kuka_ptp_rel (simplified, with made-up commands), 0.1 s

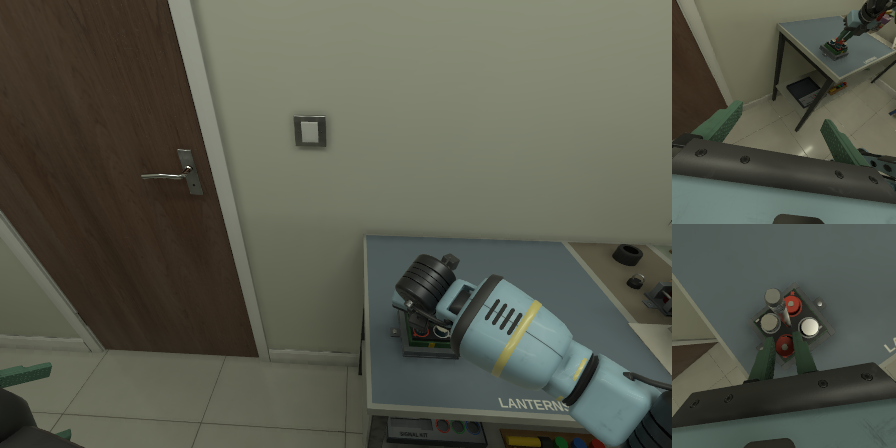R joints 78 6 -77 71 -144 83 75, 590 -21 85, 44 -10 -89, -20 -98 1, 25. L joints -36 15 67 136 -79 73 -55, 201 447 199, 76 -37 -53, -45 -89 -3, 110. Torso joints 489. Base. Camera 134 27 629, 77 25 -58, 31 -95 0

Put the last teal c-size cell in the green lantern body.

R: PTP_REL {A1 -0.29, A2 -0.13, A3 -0.17, A4 -0.50, A5 -0.22, A6 -0.52, A7 -0.02}
R: GRIP(15.4)
